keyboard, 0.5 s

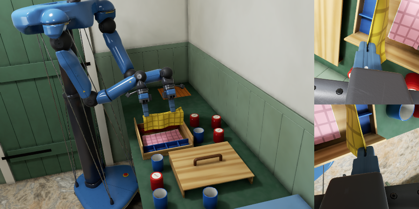R -118 726 1370, 9 91 -41, 21 -42 -88, 2. L 39 728 1408, 10 91 -41, -21 42 88, 2. Base. Camera 955, -3 44 90, 100 8 0

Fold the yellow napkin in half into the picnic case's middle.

R> x2 L> x2 B 0 -3 -1.4
